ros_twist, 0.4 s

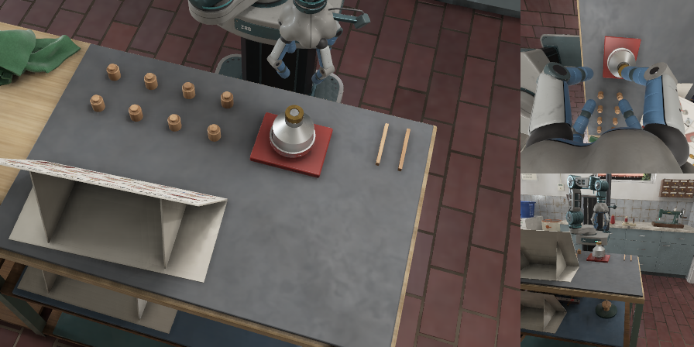R 385 161 252, 0 0 -100, 73 -68 0, 70, tips 0 -44 157, 45 0 158, 0 44 157, -45 0 157. Base. Camera 1201 278 1238, -48 -12 -87, -25 97 0

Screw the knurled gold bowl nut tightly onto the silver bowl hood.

finished: true
